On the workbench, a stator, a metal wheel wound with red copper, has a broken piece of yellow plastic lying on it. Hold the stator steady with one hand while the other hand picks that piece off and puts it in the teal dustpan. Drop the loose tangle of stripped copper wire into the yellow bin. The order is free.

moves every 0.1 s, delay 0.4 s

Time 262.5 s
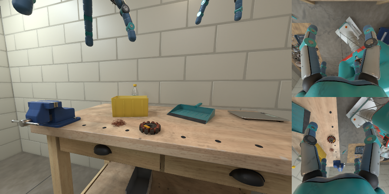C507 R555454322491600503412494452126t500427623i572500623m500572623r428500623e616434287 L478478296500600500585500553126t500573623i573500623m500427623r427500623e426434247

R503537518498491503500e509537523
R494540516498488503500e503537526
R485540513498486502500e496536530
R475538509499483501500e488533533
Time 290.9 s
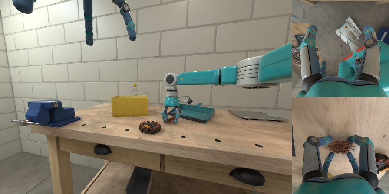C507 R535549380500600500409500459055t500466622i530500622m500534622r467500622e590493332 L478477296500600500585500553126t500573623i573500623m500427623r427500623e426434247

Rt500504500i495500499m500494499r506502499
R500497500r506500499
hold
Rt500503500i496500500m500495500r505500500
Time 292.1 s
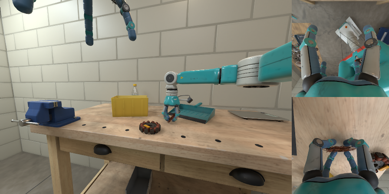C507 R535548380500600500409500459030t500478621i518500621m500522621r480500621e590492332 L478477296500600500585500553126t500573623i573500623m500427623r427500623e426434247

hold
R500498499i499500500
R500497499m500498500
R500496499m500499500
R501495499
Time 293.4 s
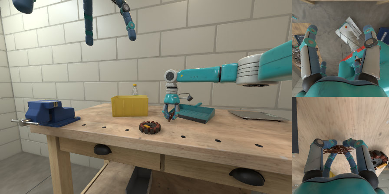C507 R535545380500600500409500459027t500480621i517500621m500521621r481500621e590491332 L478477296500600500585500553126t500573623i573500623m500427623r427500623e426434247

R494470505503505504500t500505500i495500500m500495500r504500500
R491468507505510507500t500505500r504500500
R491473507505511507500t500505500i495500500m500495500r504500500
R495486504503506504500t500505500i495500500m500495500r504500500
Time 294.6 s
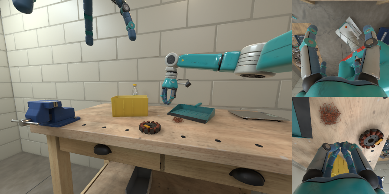C507 R531526384491599507404494472003t500493624i507500624m500509624r490500623e590484333 L478477295500600500585500553126t500573623i573500623m500427623r427500623e426434247

R504501500500501500500t500504498i494500496m500496497r504500497
R510506501499502499500t500486501i512500501m500514501r486500501
R517511502497503497500t500467501i535500500m500535501r466500501
R523516503496504496500t500462499i540500499m500541499r459500500
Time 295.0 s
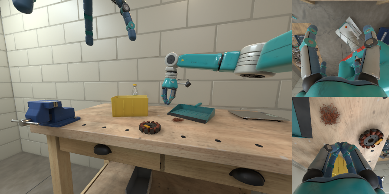C507 R531525384491599507404494472001t500493625i507500625m500507624r492500624e590484333 L478477296500600500585500553126t500573623i573500623m500427623r427500623e426434247

R524517503497504496500t500471497i533500497r469500498
R521514502497503497500t500484497
R516511502498502498500
R511507501499502498500
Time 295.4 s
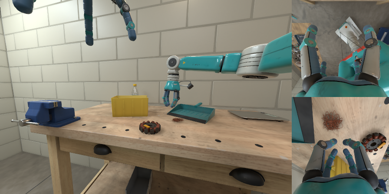C507 R538531385495600504403496476055t500465626i532500626m500534626r466500625e592485332 L478477296500600500585500553126t500573623i573500623m500427623r427500623e426434247

R507504500
hold
hold
hold
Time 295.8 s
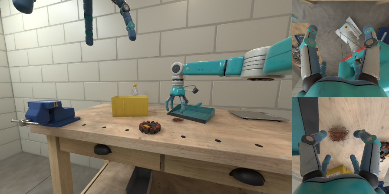C507 R545536386499600501402499480087t500449623i550500623m500550623r450500623e594487331 L478477296500600500585500553126t500573623i573500623m500427623r427500623e426434247

R502506499499507500500t500501500i499500500m500499500r501500500
R504514499499514500500
R504517499500516500500
R503516499500514500500
R502516499500509500500
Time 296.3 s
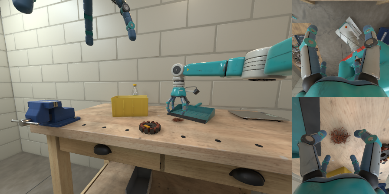C507 R546537386500600501402500482088t500449623i550500623m500550623r449500623e594487331 L478477296500600500585500553126t500573623i573500623m500427623r427500623e426434247

R501515499
R500512499
R500507499
hold
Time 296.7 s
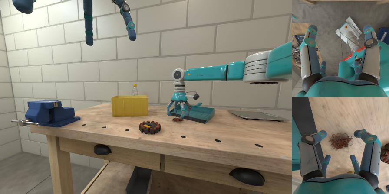C507 R547545386500600500400500503086t500450623i550500623m500550623r450500623e595491331 L478477295500600500585500553126t500573623i573500623m500427623r427500623e426434247

R501500499
hold
hold
Rt500503500i495500500m500496500r505500500
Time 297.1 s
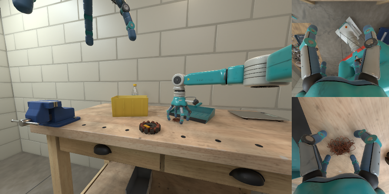C507 R547550386500600500400500505086t500450623i550500623m500550623r450500623e595492331 L478477295500600500585500553126t500573623i573500623m500427623r427500623e426434247

Rt500511500i487500500m500488500r512500500
Rt500511500m500488500r512500500
Rt500511500m500488500r508500500
Rt500512500i503500500m500502500r498500500
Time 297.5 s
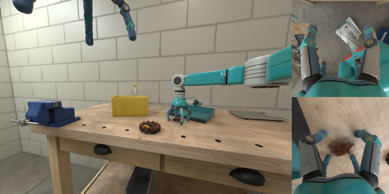C507 R547551386500600500400500505085t500451623i549500623m500549623r451500623e595492331 L478477296500600500585500553126t500573623i573500623m500427623r427500623e426434247

Rt500512500
Rt500512500i505500500
Rt500512500
Rt500510500i499500500m500499500r501500500
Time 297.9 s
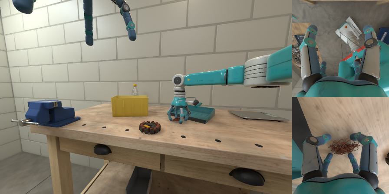C507 R547550386500600500400500505059t500468623i541500623m500540623r458500623e595492331 L478477296500600500585500553126t500573623i573500623m500427623r427500623e426434247

Rt500502498i492500499m500491499r509500499
Rt500502498i487500499m500487499r513500499
R500498499t500501498
R500497499t500504499i492500499m500491499r508500499
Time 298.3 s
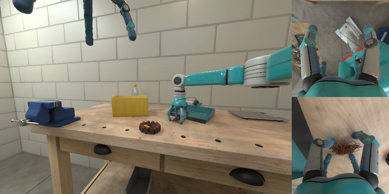C507 R547550386500600500400500505051t500480623i544500623m500544623r455500623e595492331 L478477296500600500585500553126t500573623i573500623m500427623r427500623e426434247

Rt500504499i494500499m500493499r506500499
R501497500t500504499i495500499m500494499r505500499
R501497500t500503499i496500499m500495499r505500499
Rt500503500i496500499
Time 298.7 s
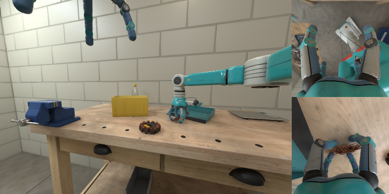C507 R547550385500600500400500504037t500482621i532500622m500533622r467500622e595492331 L478477296500600500585500553126t500573623i573500623m500427623r427500623e426434247

R500498499i497500500m500497500r503500500
Rt500502500r503500500
Rt500503500i498500500m500497500r503500500
Ri497500500
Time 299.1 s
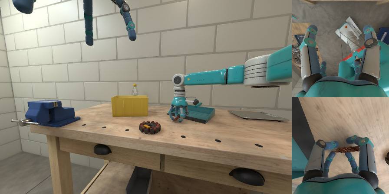C507 R547550386500600500400500505027t500486620i527500621m500527621r472500621e595492331 L478477296500600500585500553126t500573623i573500623m500427623r427500623e426434247

Rt500502500m500497499r503500499
Rt500502500i497500500m500497499r504500499
Rt500502500i497500499m500497499
hold
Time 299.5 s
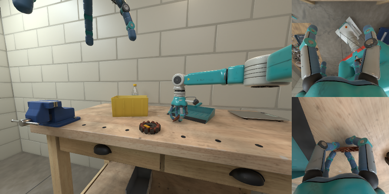C507 R547550386500600500400500505022t500490621i525500621m500525621r474500621e595492331 L478477296500600500585500553126t500573623i573500623m500427623r427500623e426434247

R501498500t500502499i497500499m500496499r504500499
R501497499t500498500i499500500m500499500r501500500
R500496499t500496501i501500501m500501501r499500501
R500496499
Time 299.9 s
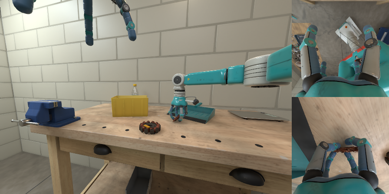C507 R547550386500600500400500505018t500492621i523500621m500523621r477500621e595492331 L478477296500600500585500553126t500573623i573500623m500427623r427500623e426434247

R500496500
R500496500t500496502i502500502m500501502r499500502
R500497499i493500502m500493502r508500502
R500497499t500500501i499500500m500499500r502500500
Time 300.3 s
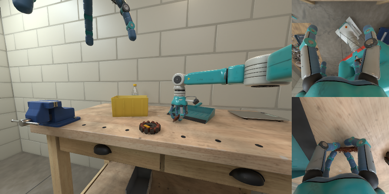C507 R547549386500600500400500505020t500489621i522500621m500522621r477500622e595492331 L478477296500600500585500553126t500573623i573500623m500427623r427500623e426434247

R501497499t500505498i494500497m500494497r507500497
Rt500504498i495500497m500495497r505500497
Rt500502499i497500499m500497499r503500499
R500498499t500503500i500500501m500499500r500500501
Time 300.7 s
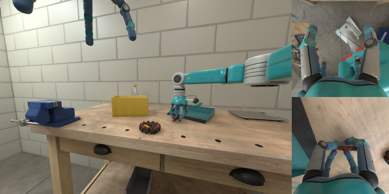C507 R547548386500600500400500504021t500486623i520500623m500520623r480500623e595491331 L478477296500600500585500553126t500573623i573500623m500427623r427500623e426434247

Rr499500500
hold
Ri499500500m500499500r501500500
Rm500498499r502500499
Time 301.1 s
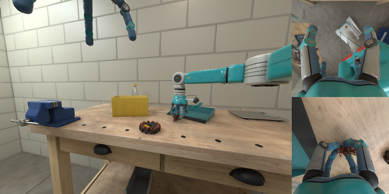C507 R547548386500600500400500505015t500489622i517500621m500518621r483500621e595491331 L478477296500600500585500553126t500573623i573500623m500427623r427500623e426434247

Rt500502499i498500499m500497499r503500499
hold
hold
Ri498500500
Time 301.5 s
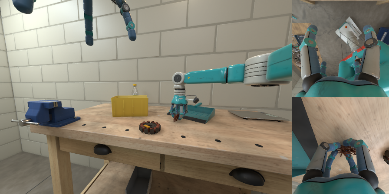C507 R547548386500600500400500505013t500491622i517500622m500518621r482500622e595491331 L478477296500600500585500553126t500573623i573500623m500427623r427500623e426434247

hold
hold
Rr501500500
Ri498500500
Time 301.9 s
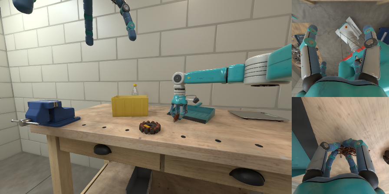C507 R547548386500600500400500505012t500491622i516500621m500517621r483500621e595491331 L478477296500600500585500553126t500573623i573500623m500427623r427500623e426434247

hold
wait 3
R500496500
R501495500
R500493499
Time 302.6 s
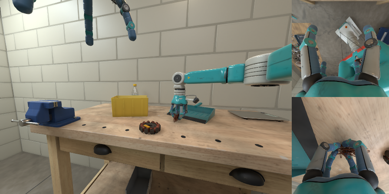C507 R547548386500600500400500505012t500491622i515500622m500517621r483500621e595491331 L478477296500600500585500553126t500573623i573500623m500427623r427500623e426434247

R500492499
R500490499
R501488499
R501484499
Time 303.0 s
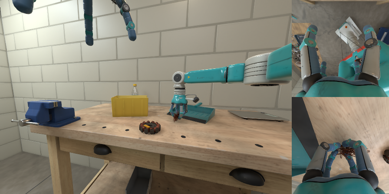C507 R547546386500600500400500505012t500491622i515500622m500517621r483500621e595491331 L478477296500600500585500553126t500573623i573500623m500427623r427500623e426434247

R501480499
R500473500
R499466500502502501500
R497460501505505504500
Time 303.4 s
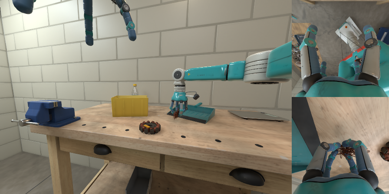C507 R547541386500600500400500504012t500491622i515500622m500517621r483500621e596489331 L478477296500600500585500553126t500573623i573500623m500427623r427500623e426434247

R494456502508507508500
R484456506510509509500
R473461512511510509500
R462473518512510510500
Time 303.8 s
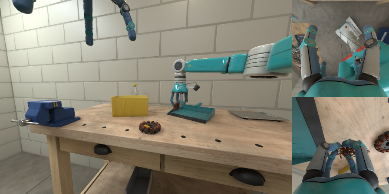C507 R547528386497600504400497508012t500491622i515500622m500517621r483500621e597483330 L478477296500600500585500553126t500573623i573500623m500427623r427500623e426434247

R455484522513511511500
R452492524513511511500
R451494524512510511500
R450495524511510510500
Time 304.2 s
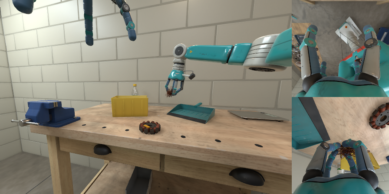C507 R535512392485596522404480521012t500491622i515500622m500517621r483500621e593479332 L478477296500600500585500553126t500573623i573500623m500427623r427500623e426434247

R451495524511510510500
R458496521512509509500e461526505
R466497518511508508500e459541501
R471501518509509508500e459539496
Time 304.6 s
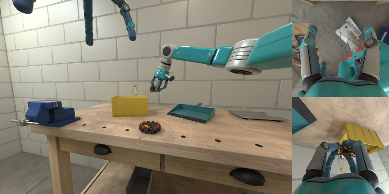C507 R513509403475588541413461530012t500491622i515500622m500517621r483500622e579481336 L478477296500600500585500553126t500573623i573500623m500427623r427500623e426434247

R472505521507506506500e459517497
R473510523e459499496
R480511522e465490495
R488513517501501500500
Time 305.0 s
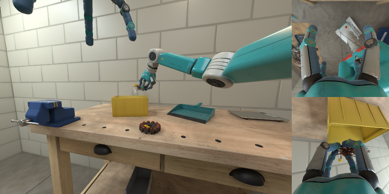C507 R494509414471576558424444534012t500491622i515500622m500517621r483500622e561494336 L478477296500600500585500553126t500573623i573500623m500427623r427500623e426434247

R495511513
R497507508
R499502503
R500500500
